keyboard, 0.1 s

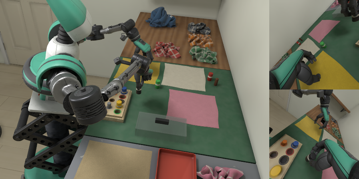R 54 681 930, 0 100 0, 22 1 97, 18, tips 15 30 124, 25 64 125, 6 62 125, -10 43 56, -22 41 51. L 79 710 1199, 0 100 1, -92 0 40, 45, tips 15 -17 124, 24 -77 125, 6 -77 125, -10 -40 66, -21 -39 60. Base. Camera 1643, 3 60 80, 100 -5 0

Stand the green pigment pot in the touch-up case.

R> a6 w4 q1 x15 index 0 -1 -1
